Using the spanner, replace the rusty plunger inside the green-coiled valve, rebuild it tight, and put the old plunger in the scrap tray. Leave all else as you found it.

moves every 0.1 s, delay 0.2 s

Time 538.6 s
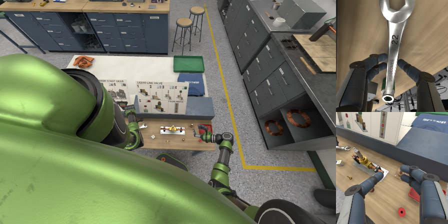C564 R558714317456557569584500554036t500473646i512526647m488526646e556651219 L422747330482598491540499408021t500521646i512482647m488482647e451650280 E529563

Lt500491497i500504498
Li500505498
Lm500507498
Lt500493498
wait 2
Lt500486494i500511496m500512496
Lt500476488i500519493m500520492
Lt500471484i500523490m500524489
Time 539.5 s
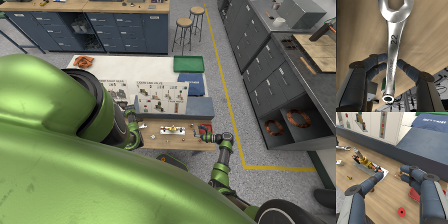C564 R558714317456557569584500554036t500473646i512526647m488526646e556651219 L422747329482598491540499408019t500518645i512482646m488482647e451650280 E529563

Li500523490m500525489
hold
Lt500473486i500524490
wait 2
L500490498505500498500
L500481498511500496500
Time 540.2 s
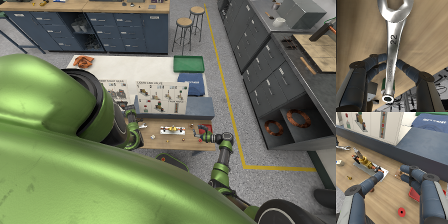C564 R558714317456557569584500554036t500473646i512526647m488526646e556651218 L422747329482598491540499408017t500516644i512482646m488483646e451650280 E529563

L501471496516501495500
L505466494519502495500
L518466489517503495500
L533471485513505495500
L546481481506506496500
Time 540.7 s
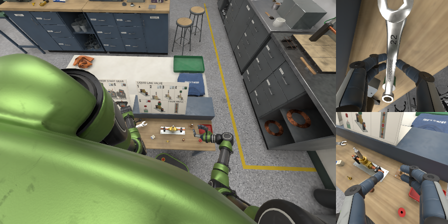C564 R558714317456557569584500554036t500473646i512526647m488526646e556651218 L423738329488599509539513409017t500516644i512482646m488483646e456651268 E529563

L554489479500506497500
L558495478496507497500
L559497477495507497500
L559498477495507497500
L559498478495507497500
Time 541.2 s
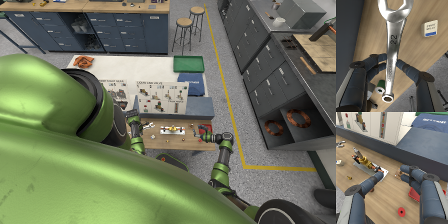C564 R558714317456557569584500554036t500473646i512526647m488526646e556651219 L443731322494599515532516407017t500516644i512482646m488483646e461649251 E529563

L557498482495506498500
L554499487496505498500
L546500494497504498500
L537501500
L526501504
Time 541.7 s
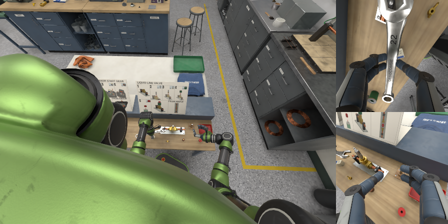C564 R558714317456557569584500554036t500473646i512526647m488526646e556651219 L467731314497600509524509403017t500516644i512482646m488483646e454648245 E529563

L517501505499500499500
L509500503
L505500501
hold
L501499500t500474487i500524489m500526488
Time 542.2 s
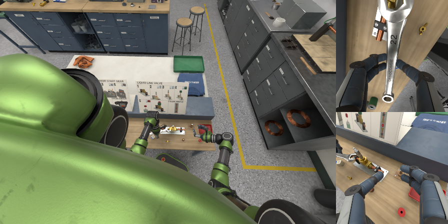C564 R558714317456557569584500554036t500473646i512526647m488526646e556651219 L476732315498600507522507403017t500516644i512482646m488483646e452649249 E529563

hold
hold
hold
hold
L499499500
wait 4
L502499500
L505499501501500501500
L506499502
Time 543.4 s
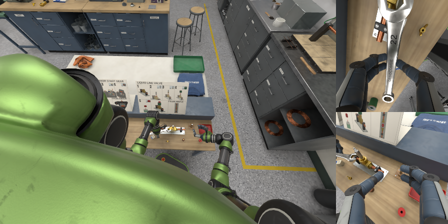C564 R558714317456557569584500554036t500473646i512526647m488526646e556651219 L476732316499600507522507403017t500516644i512482646m488483646e452649249 E529563

L507499502501501501500
L507500502
L507500501
L506500502501500500500
L506500502
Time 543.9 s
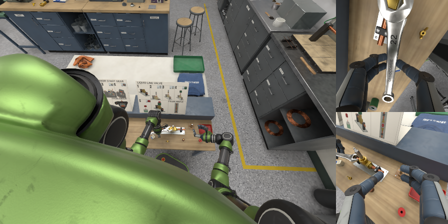C564 R558714317456557569584500554036t500473646i512526647m488526646e556651219 L479732317498600508522508403017t500516644i512482646m488483646e451649251 E529563

L506499502
L507499503500500500500
L507499503
L506500503
L506500502
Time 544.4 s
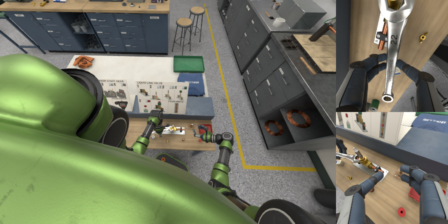C564 R558714317456557569584500554036t500473646i512526647m488526646e556651219 L481732318497600509521509403017t500516644i512483646m488483646e451650253 E529563

L506500502
L506500503
L505500502
L503500502t500475488i500525488
hold
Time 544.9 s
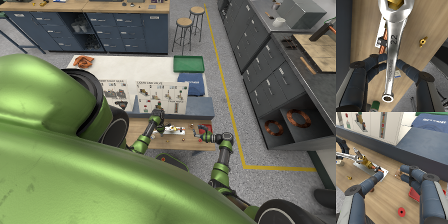C564 R558714317456557569584500554036t500473646i512526647m488526646e556651219 L484733320497600508521509403017t500516644i512483646m488483646e452650255 E529563

hold
L500499499
hold
hold
L500499496501499500500
L501499493502497500500
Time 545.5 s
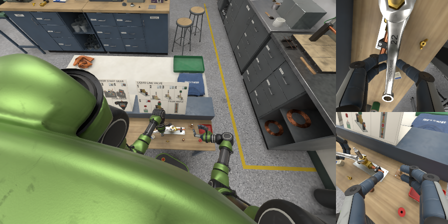C564 R558714317456557569584500554036t500473646i512526647m488526646e556651219 L485733320497600508521509403017t500517644i512483646m488483646e452650256 E529563

L502499491502496501500
L502499490502496501500
L503500488502496501500
L503500486502497500500m500527486
L503499487501498500500
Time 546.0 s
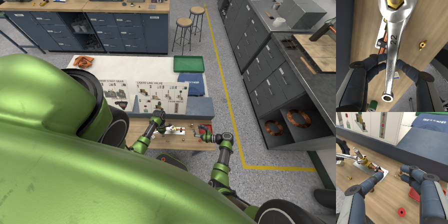C564 R558714317456558569584500554036t500473646i512526647m488526646e556651218 L486733318496599511526512404017t500515644i512482646m488482647e451650253 E529563

L502499489t500478490i500528487m500530486
hold
hold
hold
L502499491499496500500
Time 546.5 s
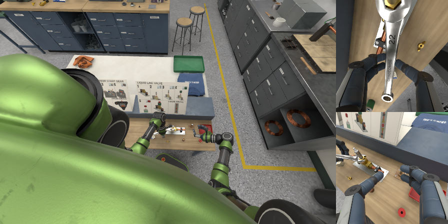C564 R558714317456558569584500554036t500473646i512526647m488526646e556651218 L486733317495599513528514405017t500514644i512480646m488481647e450649251 E529563

L504499488499492500500
L506499485498486499500
L508499482498482499500
L509499482498480499500
L510499482498479499500
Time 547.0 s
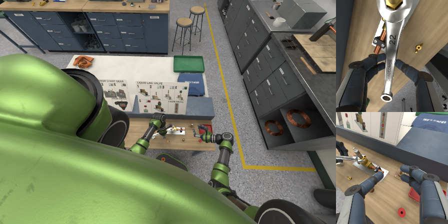C564 R558714317456558569584500554036t500473646i512526647m488526646e556651218 L487733315495599512538513408017t500514644i512480646m488480647e449649250 E529563

L511499483498478499500
L511499484498478498500
L511499486498480498500
L510499488499482499500
L508499491500486500500
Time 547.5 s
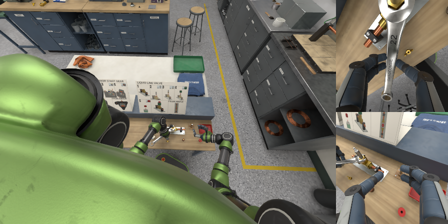C564 R558714317456557569584500554036t500473646i512526647m488526646e556651219 L491733309493599507564510424017t500515645i512482646m488482647e446648247 E529563

L506499493500490500500t500475488i500524488m500527486
hold
hold
hold
hold
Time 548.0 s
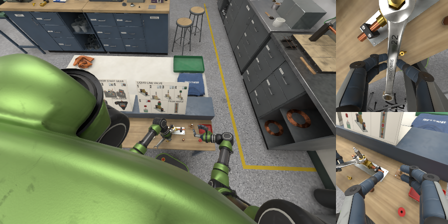C564 R558714317456557569584500554036t500473646i512526647m488526646e556651219 L494733307492600505575509435017t500517645i512484645m488484646e443647245 E529563

L497498493
L494498486
L489498477
L485498473500501500500
L477497480500506500500
R498499499500501500500t500504500i500496500m500497500 L471496491500512500500
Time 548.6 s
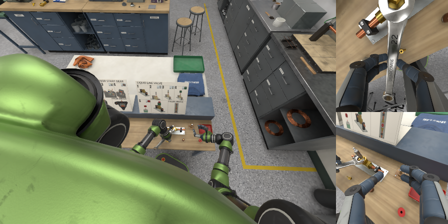C564 R557714317456557569584500554036t500473646i512526647m488526646e556651218 L493733303493600505576509435017t500517645i512484645m488484646e441646242 E529563

R493499500497505501500t500503499i500498499m500499500 L468496510501518500500t500473487m500525488
R488499503493510502500t500507498i500494499m500495499 L465497522500522501500
R482498504489515503500t500501500i500499500m500499500 L461498532500523501500
R478497504487518503500t500505499i500496499m500496499 L455498535500523501500
R476497504486519503500t500499501i500500501m500499501 L446498532501518502500
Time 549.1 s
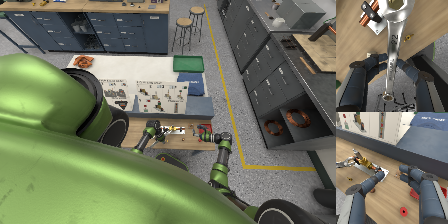C564 R556714318459559569587502550030t500477645i512523646m488524646e555651218 L482732303494600507563509423017t500518645i512484645m488484646e445645237 E529563

R475497503486519503500t500503500i500497500m500498500 L439498528503512502500
R475496503486520503500t500498501i500501501m500500501 L434499522503506503500
R475496503487520503500 L435499519504503503500
R476496504487520504500 L444499515503501503500
R476497504487520504500 L457499511503500503500t500472486i500522490m500524488
